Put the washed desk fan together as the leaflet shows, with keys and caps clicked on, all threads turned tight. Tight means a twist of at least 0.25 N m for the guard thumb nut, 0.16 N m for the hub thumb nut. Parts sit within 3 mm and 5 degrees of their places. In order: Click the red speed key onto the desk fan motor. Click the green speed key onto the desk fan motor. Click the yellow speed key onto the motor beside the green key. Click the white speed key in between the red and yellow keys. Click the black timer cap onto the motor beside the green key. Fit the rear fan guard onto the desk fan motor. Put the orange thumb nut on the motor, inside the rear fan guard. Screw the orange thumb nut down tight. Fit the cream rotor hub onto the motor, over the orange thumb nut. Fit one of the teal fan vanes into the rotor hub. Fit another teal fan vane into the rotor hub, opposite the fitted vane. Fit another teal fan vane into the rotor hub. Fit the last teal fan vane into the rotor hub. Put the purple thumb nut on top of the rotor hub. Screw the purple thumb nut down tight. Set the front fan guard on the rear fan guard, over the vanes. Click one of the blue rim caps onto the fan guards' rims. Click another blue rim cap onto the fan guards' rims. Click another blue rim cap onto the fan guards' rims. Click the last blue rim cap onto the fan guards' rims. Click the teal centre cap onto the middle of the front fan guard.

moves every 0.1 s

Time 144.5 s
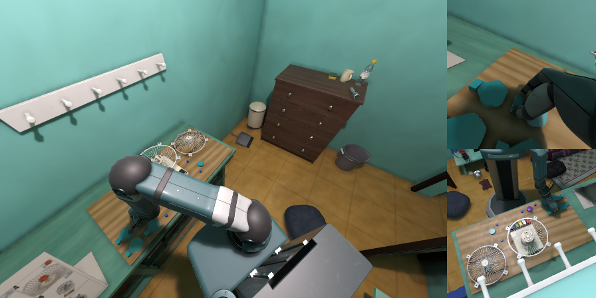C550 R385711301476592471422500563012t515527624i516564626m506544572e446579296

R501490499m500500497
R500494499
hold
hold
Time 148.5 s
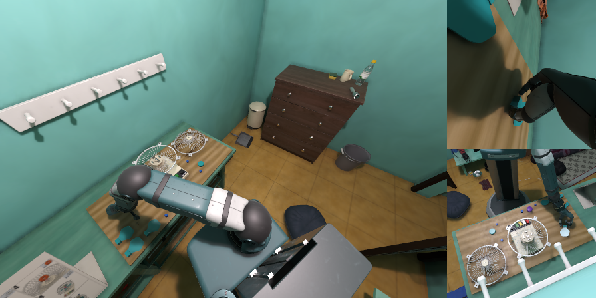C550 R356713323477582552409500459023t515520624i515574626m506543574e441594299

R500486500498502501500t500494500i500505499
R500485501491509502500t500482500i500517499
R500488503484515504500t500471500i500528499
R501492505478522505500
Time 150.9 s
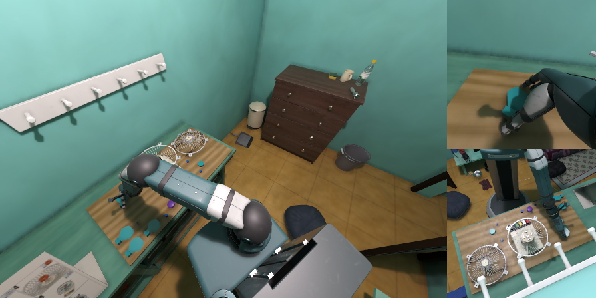C550 R355709332460586467445506583067t515491624i515602625m506543574e444594308

R496512500
R498508499
R500503500
hold
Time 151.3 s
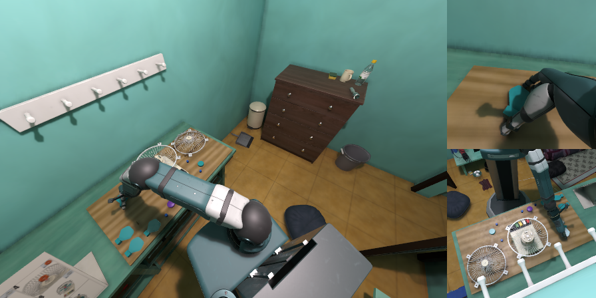C550 R353713332461586467445507583067t515491624i515602625m506543574e443598309

Rt500506501i500493501
Ri500492501
hold
Rt500503500i500495500
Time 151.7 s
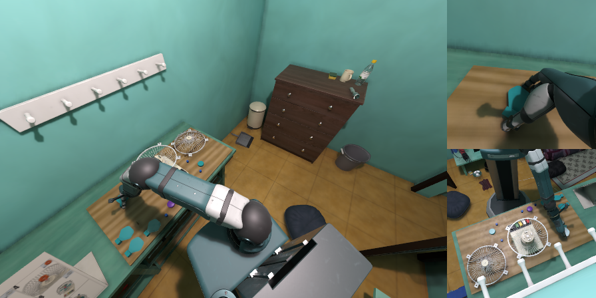C550 R353713332461586467445507583058t515496625i515595626m506543574e443598309

Rt500503500i500496500
Ri500496500
Rt500501500i500498500
Rm500500498
Rt500503500i500497500m500500497
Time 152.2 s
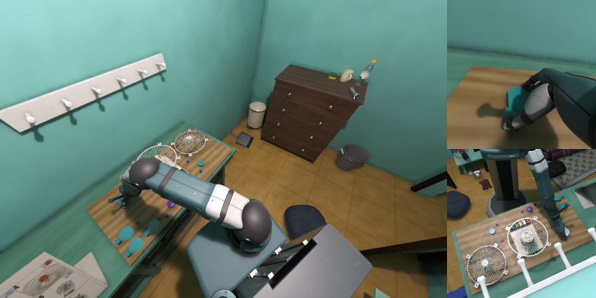C550 R353713332461586467445507583056t515497625i515593625m506543574e443598309

hold
Rt500504500m500500497
Ri500497501
hold
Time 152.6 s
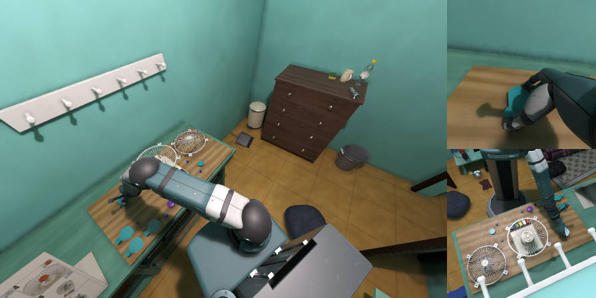C550 R353713332461586467445507583055t515498624i515593625m506543570e443598309

R500500500501498499500i500496501
R499499499507492498500
R499498498513485496500
R498498498516479491500
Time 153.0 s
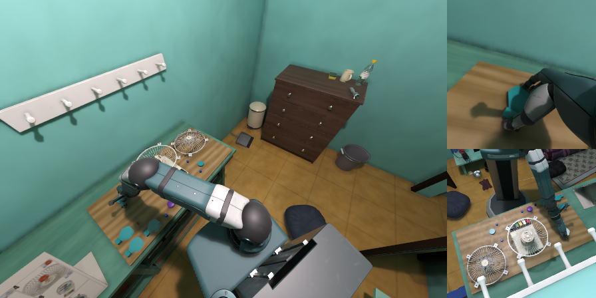C550 R353713332470591473433500575055t515498624i515592626m506543569e443597308

R497499498517475486500
R496499498518473485500
R497499497518472487500
R498499496519472490500
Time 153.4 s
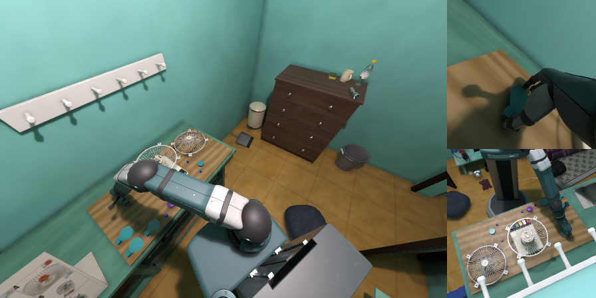C550 R353713332496600492410499543055t515498624i515592626m506543569e442598307

R499499496519472493500
R499500497517475495500
R499500498514480496500i500498500
R500500498508488498500t500501500i500499500
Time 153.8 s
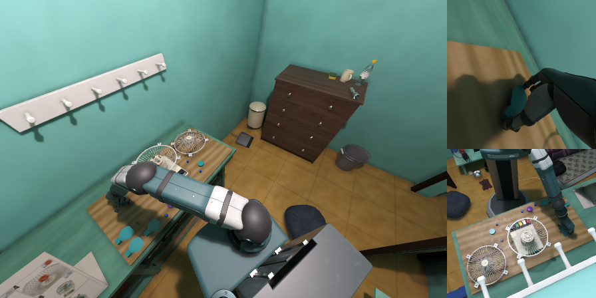C550 R352713331502599515401500511055t515498624i515592626m506543569e441599305

Rt500499500i500501500
Rt500496500i500503500
Rt500494500i500505500
R500500500500500500500t500494499i500508499m500500502
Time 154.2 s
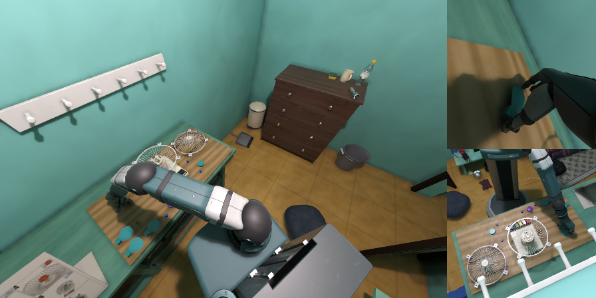C550 R352713331501599516401500510062t515493624i515597626m506543569e441599305

Rt500496500m500500503
Ri500504499m500500504
Ri500502500
Rt500501500
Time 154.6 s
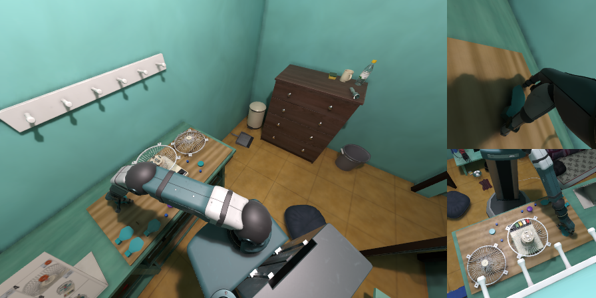C550 R352713331501599516400500510068t515490624i515602625m506543573e441599305

Rm500500501
hold
hold
hold
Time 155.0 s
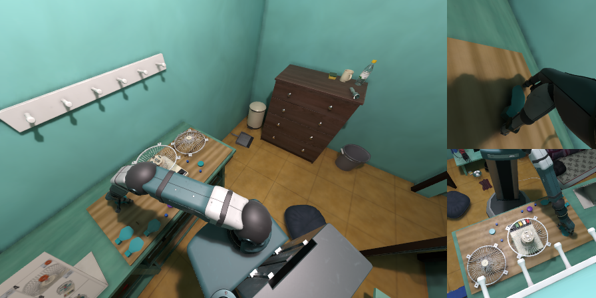C550 R352713331501599516400500510067t515491624i515603625m506543574e441599305

hold
hold
hold
hold
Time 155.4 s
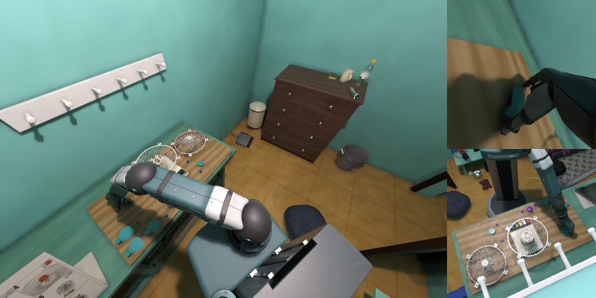C550 R352713331501599516400500510067t515491624i515603625m506543574e441599305

hold
hold
hold
R501500499497503498500
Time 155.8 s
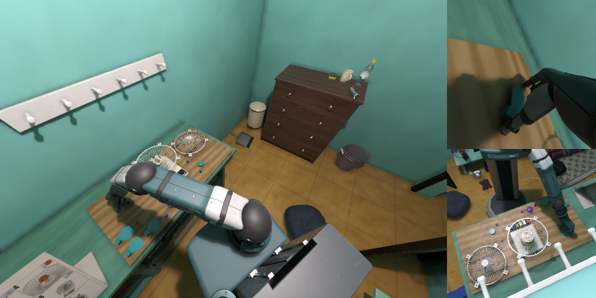C550 R352713331502599515401500510067t515491624i515603625m506543574e441599305

R501500498493507496500
R501500497493508495500
R501500497494506495500
R500499498496504497500
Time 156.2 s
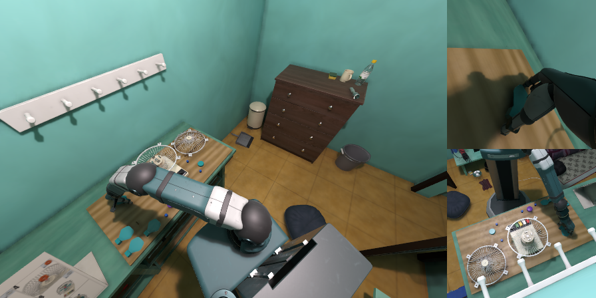C550 R353713330510599505402508519067t515491624i515603625m506543574e441600305

hold
hold
Rt500507501i500495501
hold
Rt500507500i500495500
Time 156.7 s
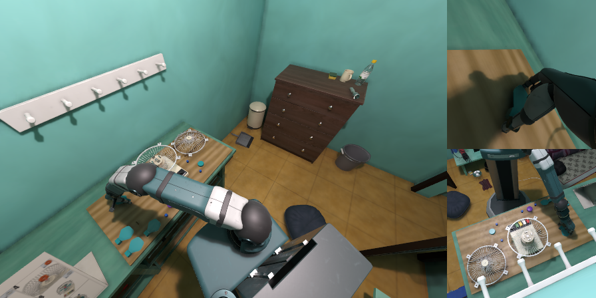C550 R353712330510599505402509520060t515496625i515598626m506543574e441600305

Rt500504500i500496500
Rt500504500i500496500
Rt500505500i500496500
Rt500502500i500501500
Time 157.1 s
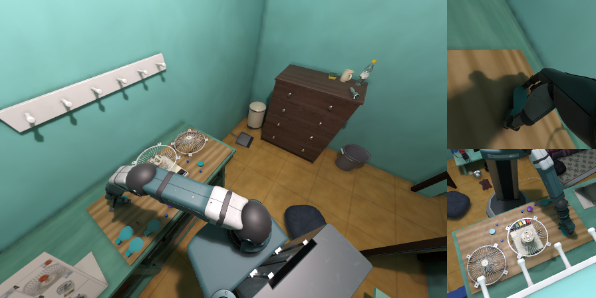C550 R353712330510599505402509520054t516500624i515595626m506543574e441600305

Rt500504501i500497501
Rt499507501i500492501m500500497
Rt500510501i501487501
Rm500500497
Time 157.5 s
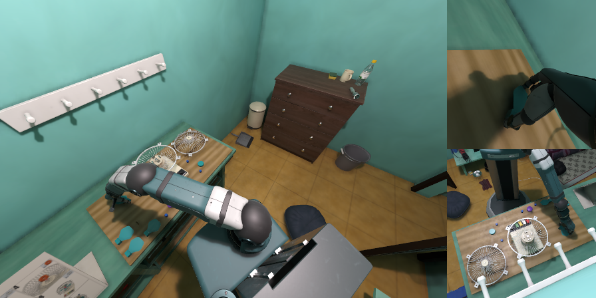C550 R353712330510599505402509520052t515501625i515594626m506543572e441600305

Ri500490501m500500497
Rt501510500i500491501m500500497
Rm500500497
Rm500500497
